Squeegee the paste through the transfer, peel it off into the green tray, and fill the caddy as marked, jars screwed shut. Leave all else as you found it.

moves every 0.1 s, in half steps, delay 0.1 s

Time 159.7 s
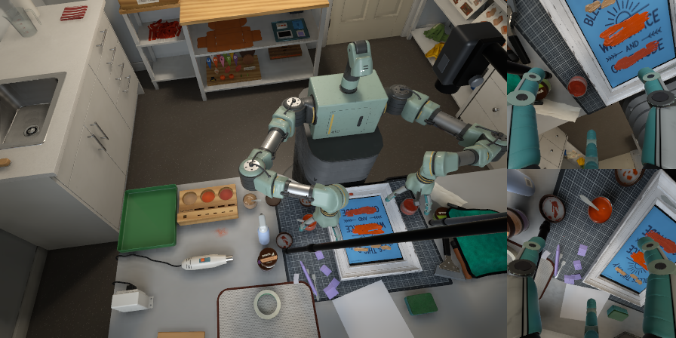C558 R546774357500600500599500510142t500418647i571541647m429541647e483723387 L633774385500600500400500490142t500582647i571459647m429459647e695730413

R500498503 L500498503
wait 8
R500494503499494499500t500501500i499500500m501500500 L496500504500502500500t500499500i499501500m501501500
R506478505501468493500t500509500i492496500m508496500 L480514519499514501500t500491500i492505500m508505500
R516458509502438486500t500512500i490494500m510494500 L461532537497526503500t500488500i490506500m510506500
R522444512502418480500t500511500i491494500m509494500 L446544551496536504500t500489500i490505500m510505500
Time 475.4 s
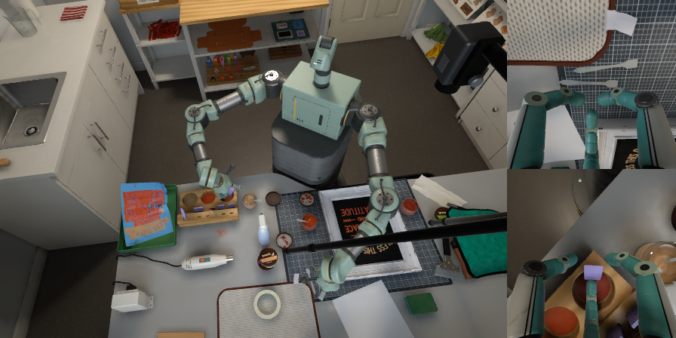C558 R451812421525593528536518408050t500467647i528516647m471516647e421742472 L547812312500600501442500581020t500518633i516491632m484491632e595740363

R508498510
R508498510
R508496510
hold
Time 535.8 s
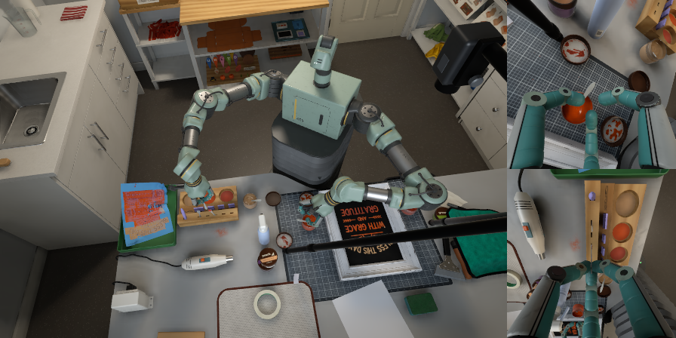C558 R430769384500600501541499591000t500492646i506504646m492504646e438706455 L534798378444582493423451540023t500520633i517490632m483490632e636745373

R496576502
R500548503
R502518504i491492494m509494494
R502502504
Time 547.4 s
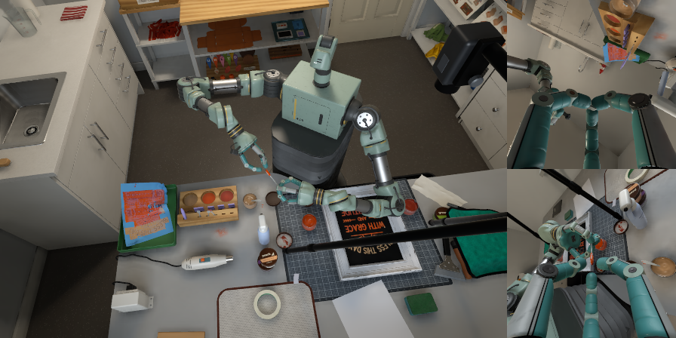C558 R492747408558559444454581537019t500483647i515509647m485509647e415724496 L505763393406513532492583444005t500509630i510496630m489495631e620790385

R519516485
hold
hold
R501498501t500504500i496498500m504497500
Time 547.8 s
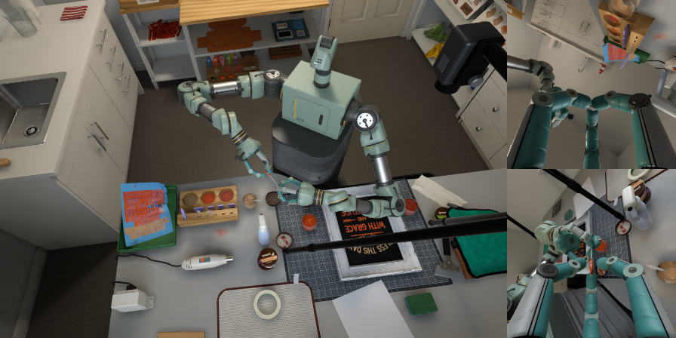C558 R495751405559559445454581537019t500483647i515509647m485509647e415726491 L505764393406513533492583444005t500509630i510496630m489495631e620790385

Rt500505500i496497500m505497500 Lm508501495
Rt500505500i496497500m505497500
Rt500505500i495497500m505497500
Rt500505500i495497500m505497500
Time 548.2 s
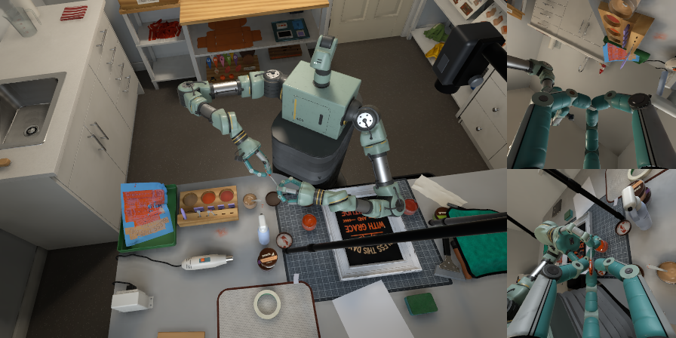C558 R495751405559559444454581537009t500488647i511506647m489506647e415726490 L505764393406513532492583444005t500509630i511496630m490495631e620790385

Rt500505500i495497500m506497499
Rt500505500i495497500m505497499 Lt500499499i494501498m506502497
Rt500502499i497498498m504498498
Rt500505497i492496495m508495495
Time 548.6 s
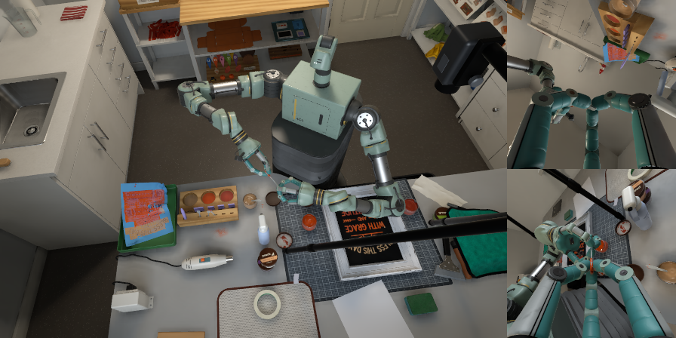C558 R495751405559559444454581537001t500492648i508504648m493505648e415726490 L505764393406513532492583444005t500509630i511496631m489495631e620790385

Rt500507495i490494493m511493493 Li494501497
Rt500506496i492496494m508495494
Ri493496495m508495495
hold
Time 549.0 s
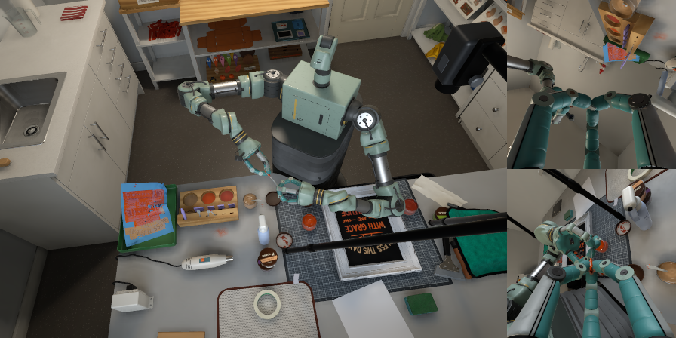C558 R495751405559559444454581537000t500492646i507504646m494504647e415726490 L505763393406513533492583444005t500509630i511496631m489496631e620790385

Ri493496496m507495496
hold
hold
Li497500498m503501498
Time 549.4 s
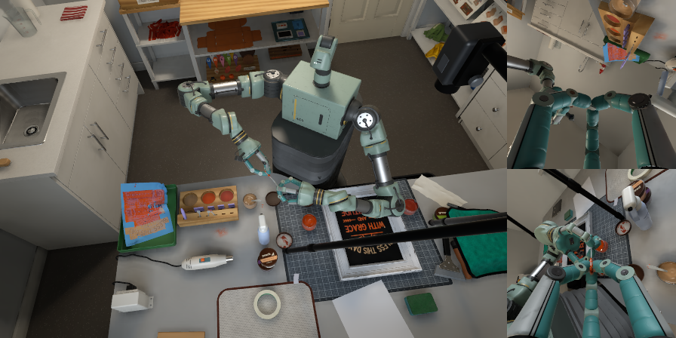C558 R495751405559559444454581537000t500492646i507504646m494504647e415726490 L505763393406513533492583444005t500509630i511496631m489496631e620790385

Lt500500499i499500500m501500500
Lt500502500i501499500m499499500
Lt500503500i502499500m498498500
Lt500504500i503498500m497498500
